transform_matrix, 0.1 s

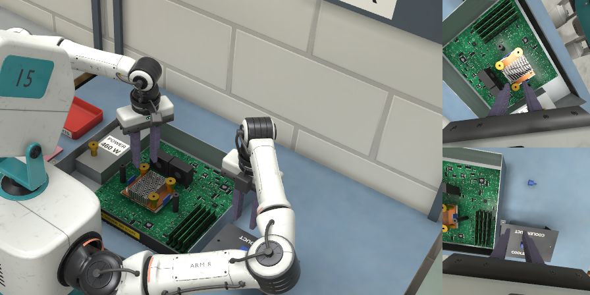R 428 -306 100, 0 0 -100, 3 -100 0, 34. L 443 4 89, 0 1 -100, -91 42 0, 35. Base. Camera -529 -819 1265, 64 40 -66, 58 -81 7
right matrix: 1.000 0.029 -0.001 0.428 0.029 -1.000 0.004 -0.306 -0.001 -0.004 -1.000 0.100; gripper: 0.034
left matrix: -0.418 -0.908 -0.001 0.443 -0.908 0.418 0.008 0.004 -0.006 0.005 -1.000 0.089; gripper: 0.035
base: 0.000 0.000 0.000

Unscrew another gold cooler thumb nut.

right matrix: 1.000 0.029 -0.001 0.428 0.029 -1.000 0.005 -0.307 -0.001 -0.005 -1.000 0.100
left matrix: -0.751 -0.660 0.000 0.451 -0.660 0.751 -0.004 -0.035 0.003 -0.004 -1.000 0.088
